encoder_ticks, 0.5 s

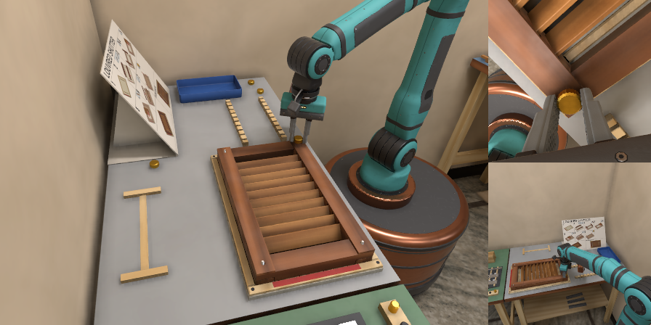R joints -24 -8 118 0 70 135, 512 204 68, 1 0 -100, 93 -36 1, 25. Camera 794 966 607, -13 -77 -62, -99 16 2
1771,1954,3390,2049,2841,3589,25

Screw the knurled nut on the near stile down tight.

1772,1955,3389,2051,2843,3949,0
